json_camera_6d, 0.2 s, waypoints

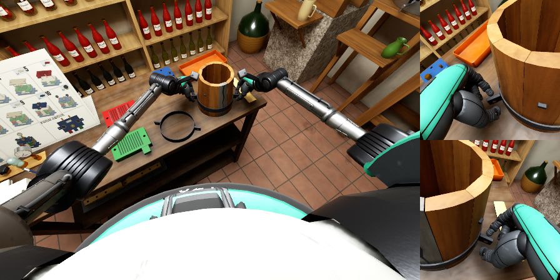R 122 -199 741, -34 46 82, -4 -88 47, 12, tips 15 28 124, 15 66 125, 7 44 75, -10 40 66, -21 39 60. L -77 -193 741, 33 43 84, 4 89 -46, 11, tips 15 -29 124, 15 -66 125, 6 -44 74, -10 -40 66, -21 -39 60. Base. Head -8 62. Camera 1458, 0 -46 -89
{"right": {"position": [0.122, -0.199, 0.741], "rotation": [-0.940, -0.125, -0.317, -0.041, -0.882, 0.470], "gripper": 0.012, "thumb": [0.015, 0.028, 0.124], "index": [0.015, 0.066, 0.125], "middle": [0.007, 0.044, 0.075], "ring": [-0.010, 0.040, 0.066], "little": [-0.021, 0.039, 0.060]}, "left": {"position": [-0.077, -0.193, 0.741], "rotation": [0.943, -0.185, -0.276, 0.039, 0.886, -0.462], "gripper": 0.011, "thumb": [0.015, -0.029, 0.124], "index": [0.015, -0.066, 0.125], "middle": [0.006, -0.044, 0.074], "ring": [-0.010, -0.040, 0.066], "little": [-0.021, -0.039, 0.060]}, "base": [0.000, 0.000, 0.000], "head": [-0.141, 1.081]}

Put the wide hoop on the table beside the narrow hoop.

{"right": {"position": [0.122, -0.199, 0.741], "rotation": [-0.940, -0.125, -0.317, -0.041, -0.882, 0.470], "gripper": 0.007, "thumb": [0.015, 0.032, 0.124], "index": [0.015, 0.062, 0.125], "middle": [0.007, 0.044, 0.075], "ring": [-0.010, 0.040, 0.066], "little": [-0.021, 0.039, 0.060]}, "left": {"position": [-0.077, -0.193, 0.741], "rotation": [0.943, -0.185, -0.276, 0.039, 0.886, -0.462], "gripper": 0.007, "thumb": [0.015, -0.033, 0.124], "index": [0.015, -0.062, 0.125], "middle": [0.006, -0.044, 0.074], "ring": [-0.010, -0.040, 0.066], "little": [-0.021, -0.039, 0.059]}, "base": [0.000, 0.000, 0.000], "head": [-0.142, 1.081]}
